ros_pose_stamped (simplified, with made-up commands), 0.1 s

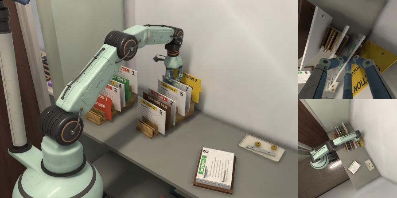R 658 -32 212, 6 -1 -100, 98 -16 6, 0, tips 0 -9 145, 6 5 144, -5 5 144. Base. Camera -505 -769 949, 67 52 -53, 61 -79 0
pose: {position: {x: 0.6577, y: -0.0318, z: 0.2120}, orientation: {x: 0.762, y: 0.647, z: 0.021, w: 0.024}}
gripper: {position: 0.0000}
thumb: {thumb_x: 0.0000, thumb_y: -0.0093, thumb_z: 0.1451}
index: {index_x: 0.0055, index_y: 0.0049, index_z: 0.1441}
middle: {middle_x: -0.0050, middle_y: 0.0049, middle_z: 0.1444}
base: {forward: 0.0000, left: 0.0000, turn_left: 0.000}

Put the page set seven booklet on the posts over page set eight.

pose: {position: {x: 0.6566, y: -0.0317, z: 0.2273}, orientation: {x: 0.762, y: 0.646, z: 0.021, w: 0.024}}
gripper: {position: 0.0321}
thumb: {thumb_x: 0.0000, thumb_y: 0.0169, thumb_z: 0.1265}
index: {index_x: -0.0209, index_y: -0.0141, index_z: 0.1186}
middle: {middle_x: 0.0223, middle_y: -0.0137, middle_z: 0.1180}
